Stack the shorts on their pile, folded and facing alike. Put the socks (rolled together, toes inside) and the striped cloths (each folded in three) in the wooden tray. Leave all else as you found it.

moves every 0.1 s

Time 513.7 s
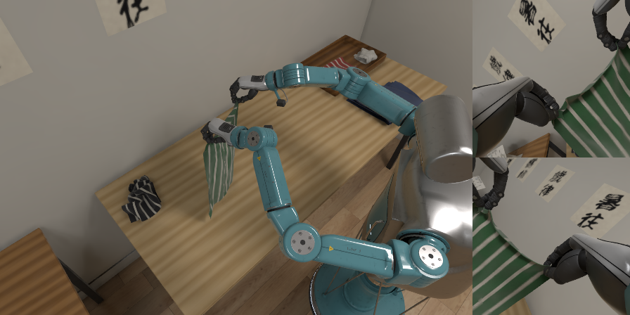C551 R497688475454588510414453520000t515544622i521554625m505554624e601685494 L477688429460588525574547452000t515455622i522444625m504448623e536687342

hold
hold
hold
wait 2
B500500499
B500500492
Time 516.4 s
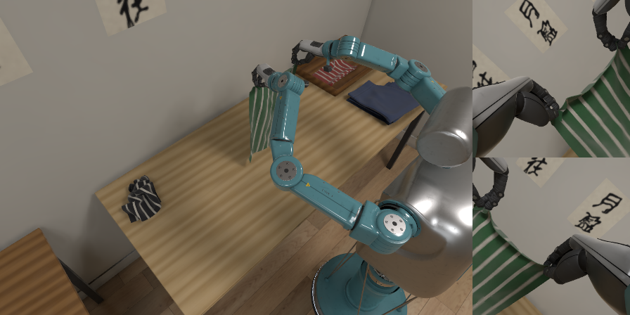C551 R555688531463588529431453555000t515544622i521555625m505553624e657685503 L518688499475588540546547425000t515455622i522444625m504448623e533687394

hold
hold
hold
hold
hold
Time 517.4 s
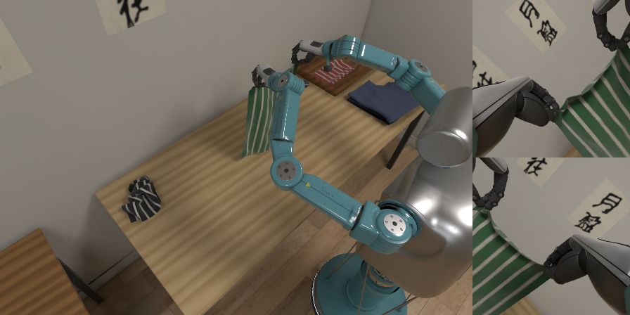C551 R555688531463588529431453555000t515544622i521555625m505553624e657685503 L518688499475588540546547425000t515455622i522444625m504448623e533687394

hold
hold
hold
hold
hold
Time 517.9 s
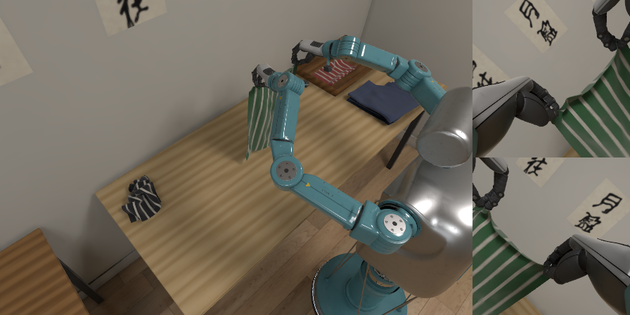C551 R555688531463588529431453555000t515544622i521555625m505553624e657685503 L518688499475588540546547425000t515455622i522444625m504448623e533687394

hold
hold
hold
hold
hold
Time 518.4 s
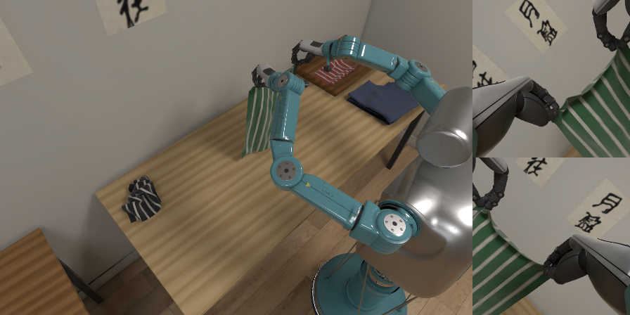C551 R555688531463588529431453555000t515544622i521555625m505553624e657685503 L518688499475588540546547425000t515455622i522444625m504448623e533687394

hold
hold
hold
hold
hold
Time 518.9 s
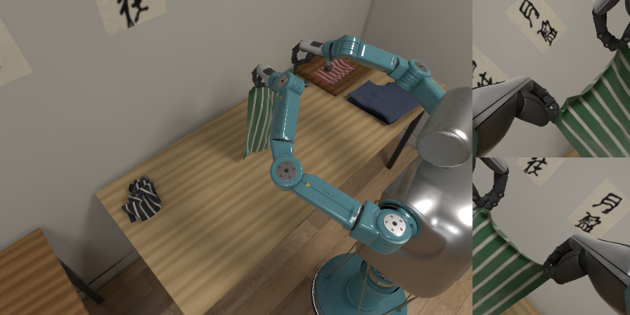C551 R555688531463588529431453555000t515544622i521555625m505553624e657685503 L518688499475588540546547425000t515455622i522444625m504448623e533687394

hold
hold
hold
hold
R490500508501500502500 L490500508502500501500
R481499517503500503500 L481501516503500502500
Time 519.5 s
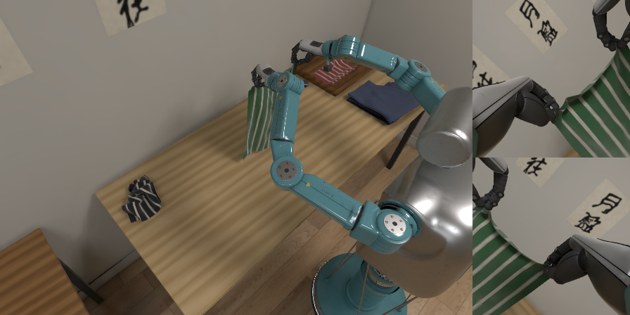C551 R553688533462588529431452555000t515544622i521555625m505553624e656685503 L516688500475588541546548425000t515455622i522444625m504448623e534687395

R476500521503500503500 L476502521504500502500
R475500521503500504500 L476502521504500503500
R476499521503499504500 L476501520505499503500
R477499521504499504500 L476500520505499503500
R477498520504500504500 L477500520504500503500
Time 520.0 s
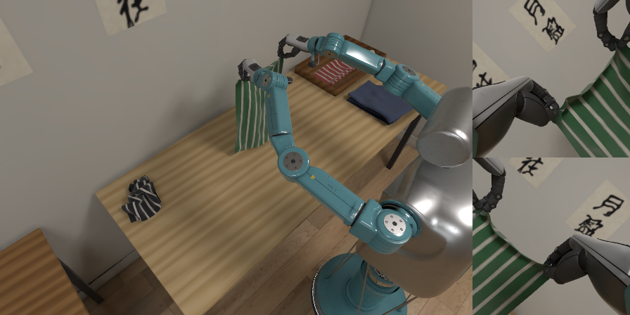C551 R540688544457584533434446551000t515544622i521555625m505553623e643684496 L503689510471584547545555429000t515455622i522444625m504448623e540687403

R478499519503500504500 L479501519504500503500
R486506512502500503500 L486507511
R496516503 L495516503
R501522499501501501500 L501522498
R502523498 L503523497
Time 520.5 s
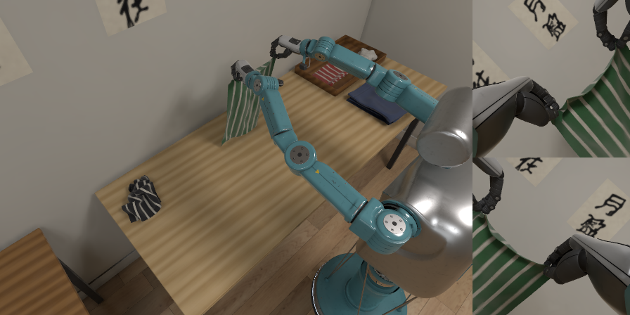C551 R534692548454581536436442550000t515544622i521555625m505553623e637686491 L498693515469581549543558431000t515455622i522444625m504448623e545689408

R507524492500500500500e520516517 L507523492
R513526485499500499500 L513525485499500499500e477519477
R517527481498500498500 L517526481498500499500
R518528480 L517527480498500498500
R517527481498500498500 L517526481498500498500
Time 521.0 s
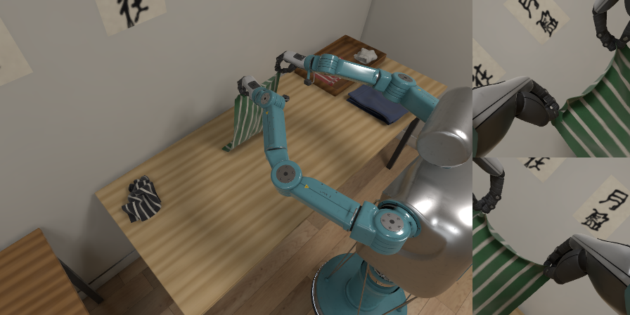C551 R541706541455582535435443551000t515544622i521555625m505553623e649696500 L504708508470582548544557430000t515455622i522444625m504448623e535699396

R517527482498500497500 L517525481497500498500
R516526481498499497500 L517524481497500498500
R516527481497499497500 L516525481497500498500
R516526481497500497500 L517525481496500498500
R517526481498500497500e516510504 L517525481496500498500
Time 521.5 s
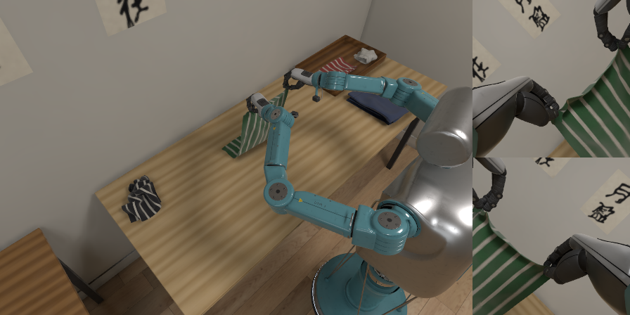C551 R550721531459585532433448552000t515544622i521555625m505553623e659705504 L513721498472585544546552428000t514455622i522444625m504448623e530708387

R517527481498500497500 L517525481
R518527480498500498500 L517527480498500499500
R517528479498500498500 L518528480498501498500
R518528480 L518528480498500498500e496512484
R518528480499500498500 L518527480498500499500e497512485
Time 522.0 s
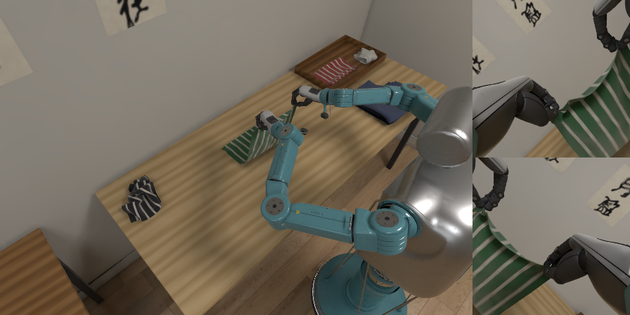C551 R559735520462587530431451554000t515544622i521555625m505553623e667713505 L523735487475588541547548426000t514455622i522444625m504448623e528716378

R518528479499500498500 L518527480498500499500e499514486
R517527480498500498500 L518527479498500499500
R517527479498500498500e513511498 L519527479498500499500
R518528480499500498500e513511498 L518528480498500499500
R518528479499500498500 L518528480498500499500
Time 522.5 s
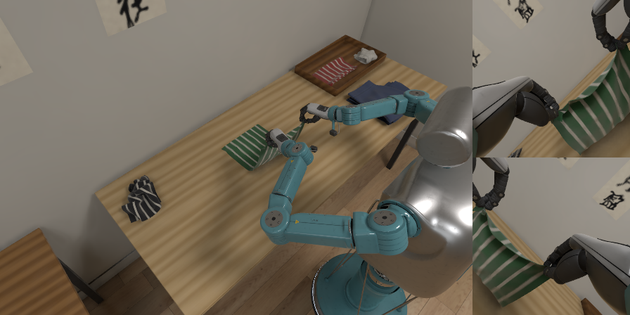C551 R568748510464589528430454555000t515544622i521555625m505553623e674720505 L532748477476589539547546425000t514455622i522444625m504448623e529724371

R518527480498500498500 L517527480497500499500
R517523480498500498500 L518523480497500498500
R517523480498500497500 L518522480
R517523480498500497500 L518523480498500499500
R517523480498500498500e509509496 L517523481497500498500e503509490
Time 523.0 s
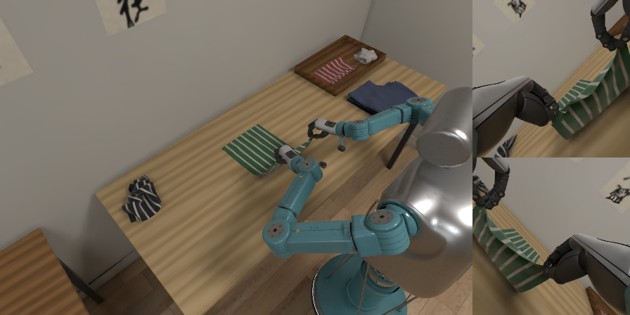C551 R579763499468591525428459556000t515544622i521555625m505553623e680727502 L542763466478591535549541423000t514455622i522444625m504448623e531732364

R518523480498500498500 L518523481497500498500e503508491
R518523480498500497500 L518523480497500499500
R517523480498500497500 L518523480497500499500
R517523480498500497500 L517523480497500498500
R517523481 L517523480497500498500
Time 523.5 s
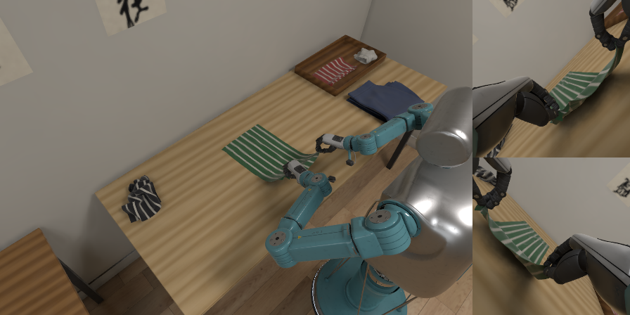C551 R588775488472593522426464557000t515544622i521555625m505553623e685733499 L552775455481593530550536421000t514455622i522444625m504448623e534737359

R516520482498500498500 L516520482497500498500
R514517484498500497500 L514517485497500498500
R513515485498500497500e503505496 L513515486497500498500e503504495
R512515485498500497500 L513515486497500499500
R512515486498500497500 L513514486497500499500
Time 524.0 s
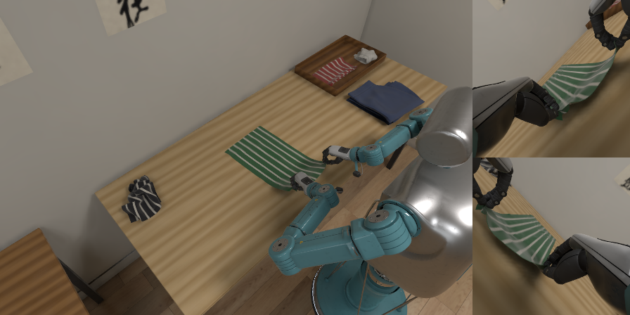C551 R596784480476595519425469558000t515544622i521555625m505553623e688737497 L560784447484595526551530420000t514455622i522444625m504448623e536741355

R512515485498500497500 L513515485497500498500
R511513487497500497500 L511513487497500498500
R509512489497500497500 L509512489496500498500
R508511491497500497500 L509511491496500497500
R508510491497500496500 L508510491496500497500
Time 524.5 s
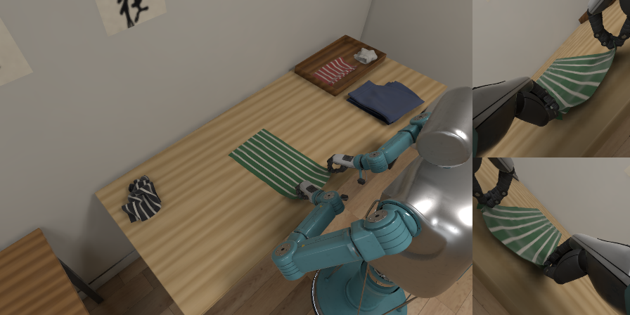C551 R602791473481597514423476560000t515544622i521555625m505553623e690741494 L566791440487597520552523418000t514455622i522444625m504448623e539744352

R506507494 L505507494
L502503498
hold
hold
hold
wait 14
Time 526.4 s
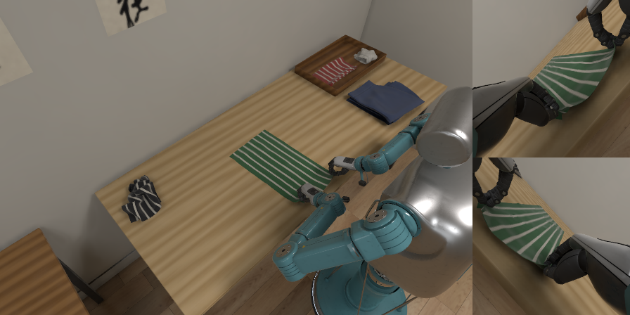C551 R603793472484598513423479560000t515544622i521555625m505553623e690742494 L567793439489598518552521417000t514455622i522444625m504448623e539745352

R502502499502500502500 L500501499499500499500
R505505498504500505500e506502498 L500503498498500499500
R506506497504500506500e508503497 L500503498498500499500
R506505498504500505500 L500503498498500499500
R504503498503500503500t502508497i499492497m500499500 L500502498t502492497i499510496m501500500
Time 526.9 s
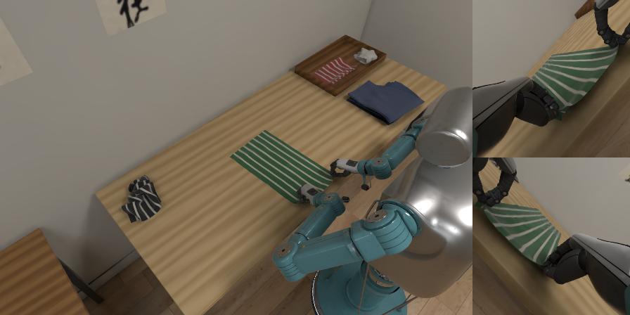C551 R605795471477596518425470559000t515544622i521555625m505553623e693743492 L567794438491598515553518417000t514455622i522444625m504448623e539745352

R503501498t501498500i500499499m500503501 Lt501502501i499503499m500496502
R502500499t500490502i500505501m499507502 L500500499t501511502i499496500m500492502
R502500499i500503500m499505501 L500500499t501510502i499497500m500494502
R502499499t500488502i500508501m500507501 L500500498t500513502i500491501m500492501
Rt500495501i500503500m500502500 L501500498t500505500i500497500m500498500
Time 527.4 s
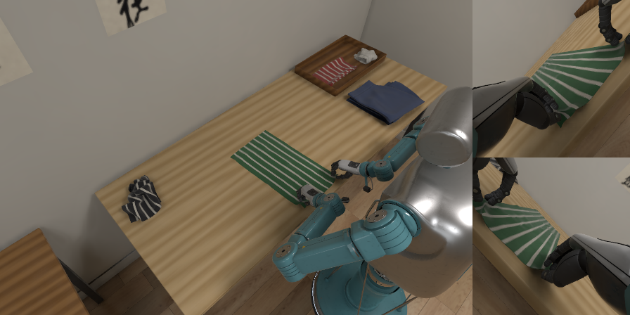C551 R607795470476595519425469558011t515534624i521560625m504560625e694743492 L567794437491598515553518417010t515466624i521441625m504441625e539745351

R501500499t500493500i500507500m500506500 Lt500507500i500493500m500493500
R502500499t500499500i500501500m500502500 L501500499t500501500i500499500m500498500
R502499499t500494500i500506500m500507500 Lt500506500i500494500m500493500
R502499499t500498500i500502500m500502500 L500500499t500502500i500498500m500498500
Rt500493500i500507500m500507500 L500500499t500507500i500493500m500493500
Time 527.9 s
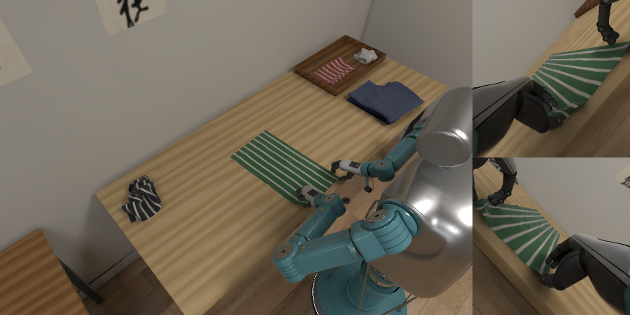C551 R607794470476595519425469558025t515527625i521567625m504567625e695743492 L568794436491598515553518417024t515473624i521434625m504433625e539745351

R501499499t500499500i500501500m500501500 L500499499t500502500i500498500m500498500
R501492499498500498500t500494500i500506500m500506500 L500493499499499499500t500507500i500494500m500494500e496495504
R501484500496501496500t500498500i500501500m500501500 L499487500498498499500t500502500i500498500m500499500
R501480500495501494500t500493500i500507500m500507500 L499483502498498499500t500507500i500493500m500493500
R498481502495501494500t501498500i500501500m500501500 L498483503498498499500t500502500i500498500m500498500
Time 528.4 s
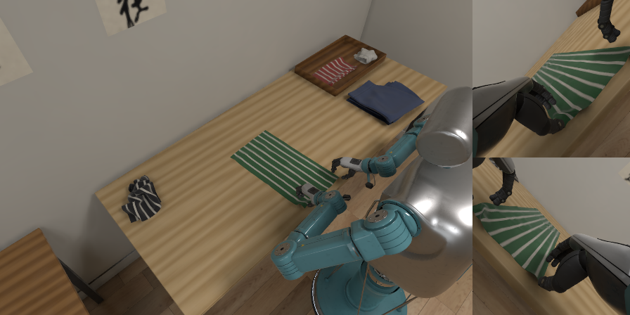C551 R608789469481597515424475560035t515522625i521572626m504572625e694741493 L568789436492599513555515418036t515478624i521428626m504428625e538743353

R485484511495502494500t501494500i500506500m500506500 L489485511497495498500t500507500i500494500m500493500
R471487520496504495500t500499500i500501500m500501500e472490510 L480487519497492498500t500502500i500499500m500499500
R464489526496504495500t500494500i500506500m500506500 L475488523497491497500t500506500i500494500m500494500
R463489527495504495500t500498500i500501500m500501500 L475488524497490497500t500502500i500498500m500499500
R463488526495504495500t500494500i500506500m500506500 L475488524497490498500t501505500i500495500m500495500
